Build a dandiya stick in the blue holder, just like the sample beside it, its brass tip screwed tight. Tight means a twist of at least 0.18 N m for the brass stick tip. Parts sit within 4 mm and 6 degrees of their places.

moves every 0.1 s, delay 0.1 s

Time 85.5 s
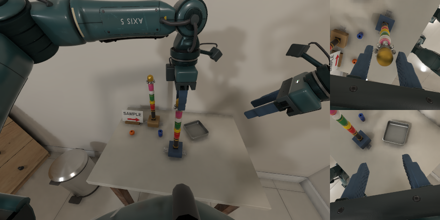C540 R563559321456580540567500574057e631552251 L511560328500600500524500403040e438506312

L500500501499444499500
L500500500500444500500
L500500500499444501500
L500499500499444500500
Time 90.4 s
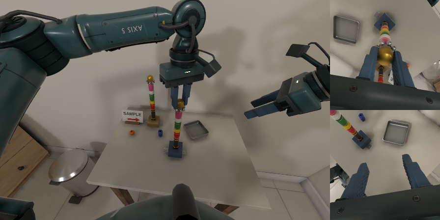C540 R563559321456580540567500574057e631552251 L511561328499600499402499480025e438516316

L501501500501555499500
L501501500501556499500
L500501500501556499500e498505501
L500501500500556499500
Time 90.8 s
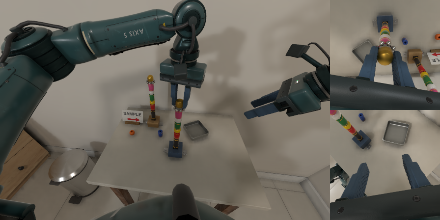C540 R563559321456580540567500574057e631552251 L511561328499600500419499559025e439519317

L500501500500552499500
L501501500500532500500
L501501500500512500500
L500501500
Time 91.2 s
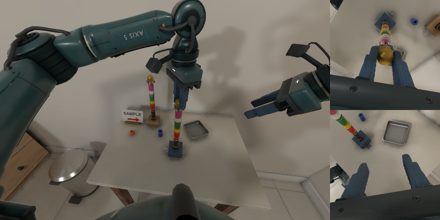C540 R563559321456580540567500574057e631552251 L511561328499600500467500594025e439521317

hold
L500501500500499499515
hold
hold
